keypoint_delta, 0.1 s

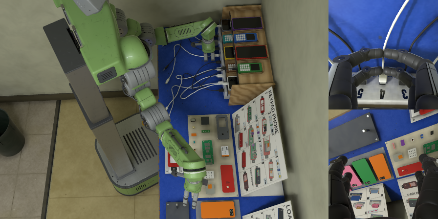R 26 1521 429, 0 100 0, 29 0 96, 126, tips 18 -74 147, 18 74 147, -18 74 147, -18 -74 147. L 136 1701 1207, 7 100 0, -2 0 100, 0, tips 18 7 131, 18 -7 131, -18 -8 131, -18 8 131. Base. Camera 2527, -6 88 46, 100 6 0

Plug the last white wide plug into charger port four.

R500500500500500500500500500i500500500m500500500r500500500 L501500500501500500501500500t500496497i500506496m500505497r500495497 B500500500
